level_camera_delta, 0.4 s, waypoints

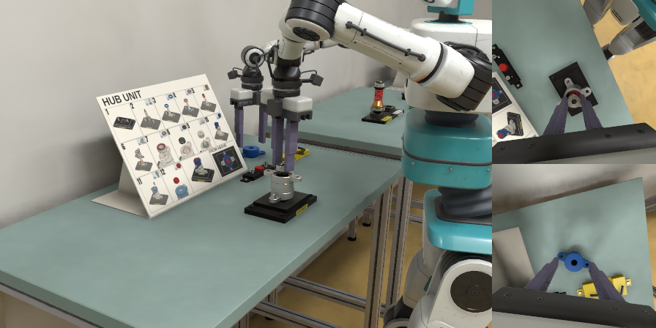R 23 482 1702, 0 100 0, 80 0 59, 76. L 95 420 1291, 0 100 0, 63 0 -78, 31. Base. Camera 531, 1 31 95, 100 -2 0

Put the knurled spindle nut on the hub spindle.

R500500500 L500503500500604500470 B500500500
